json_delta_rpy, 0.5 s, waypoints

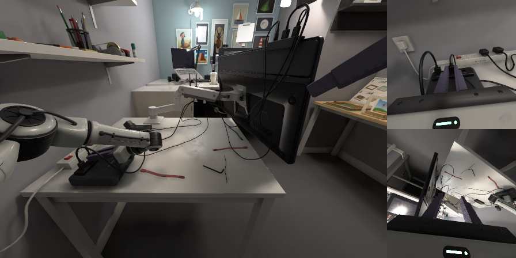R 437 -208 372, 72 21 -66, -42 89 -18, 56. L 526 457 78, -11 96 -27, 99 12 0, 17. Base. Head 7 26. Camera 161 11 400, 89 11 -44, 12 -99 0

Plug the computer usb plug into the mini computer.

{"right": {"position": {"x": 0.1, "y": -0.2, "z": 0.0}}, "left": {"position": {"x": 0.0, "y": 0.0, "z": 1.0}, "rotation": {"roll": 0.1, "pitch": 0.0, "yaw": 0.0}, "grip": 0.22}, "base": {"forward": -0.1, "left": -0.1, "turn_left": 0.0}}
